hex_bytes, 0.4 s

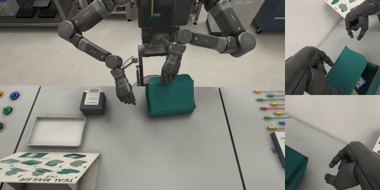R -57 769 422, 36 88 -30, 10 -35 -93, 6, tips 15 32 125, 16 62 126, 7 43 74, -10 40 66, -22 39 60. L 103 706 512, -8 98 -17, 43 19 88, 36, tips 16 -12 124, 15 -82 125, 6 -44 74, -10 -41 66, -22 -39 59. Base. Camera 1740, -1 86 51, 100 2 0

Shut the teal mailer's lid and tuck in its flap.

7EC9AF94BA9371D2EEEFB80080080080080080080080080080080080080080080082E88388E8917F37EBA05800800800800800800800800800800800800800800800800800800
